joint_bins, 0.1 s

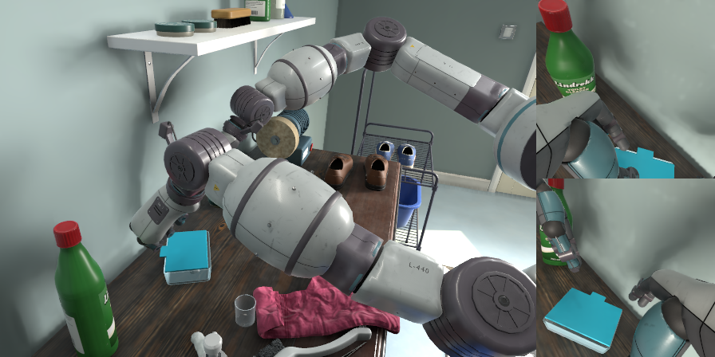R joints -22 139 45 85 104 -35 41, 928 -253 130, -1 21 -98, 100 3 -1, 119, tips 21 -22 147, 30 139 148, 6 140 150. L joints 118 8 -58 52 63 -80 84, 1008 -101 150, -11 -68 -73, -76 -41 50, 15, tips 22 -33 152, 23 -82 154, 8 -55 92. Torso joints 282. Camera 899 553 597, -13 -88 -46, -99 13 3

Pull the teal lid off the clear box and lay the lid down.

121 131 135 121 128 126 126 255 128 128 128 128 128 128 128 128 128 128 122 129 117 128 133 132 42 128 128 128 128 128 128 128 128 128 128
